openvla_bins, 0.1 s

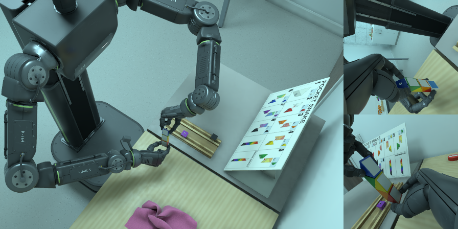R -27 113 1299, 47 -44 77, 86 42 -28, 10, tips 13 23 104, 13 54 105, 5 38 53, -9 36 47, -18 35 43. L -17 52 1241, -25 84 48, 90 39 -21, 9, tips 12 -25 104, 13 -55 105, 5 -38 52, -9 -36 47, -18 -35 43. Base. Camera 1292, 5 -47 -88

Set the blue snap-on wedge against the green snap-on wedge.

128 128 128 128 128 128 0 128 128 128 128 128 128 128 128 128 128 128 128 128 128 128 128 128 128 129 128 128 26 128 131 129 128 125 129 128 128 128 128 128 128 128 128 128 128 128 128
